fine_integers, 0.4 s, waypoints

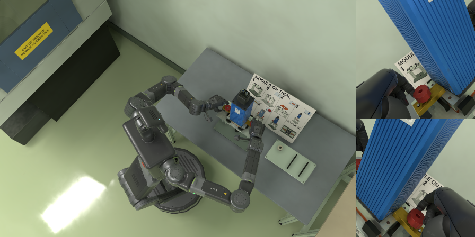R 545 -171 253, 17 32 -93, 73 60 34, 31, tips 15 15 124, 15 80 125, 6 43 74, -10 41 66, -22 39 59. L 475 19 255, 35 -12 -93, -94 -2 -35, 24, tips 15 -21 124, 14 -75 125, 6 -43 74, -10 -41 66, -21 -39 60. Base. Camera -3 -597 2026, 11 37 -92, 85 -52 -10
54514,-17106,25328,12740,27899,5695,3103,1496,1530,12402,1455,7953,12518,643,4312,7404,-989,4067,6559,-2167,3947,5906,47530,1881,25492,-20718,20757,-5019,2355,1477,-2065,12408,1371,-7497,12520,646,-4342,7418,-978,-4060,6603,-2148,-3902,5954,0,0,0

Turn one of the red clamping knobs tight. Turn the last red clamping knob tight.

54808,-16782,26493,12411,28112,5705,2599,1502,1535,12402,1655,6953,12518,642,4321,7334,-998,4097,6555,-2146,3946,5871,48076,1753,26634,-20753,21091,-5056,467,1448,-2042,12404,1692,-5618,12225,640,-4340,7364,-981,-4067,6572,-2146,-3899,5943,8,-9,-2
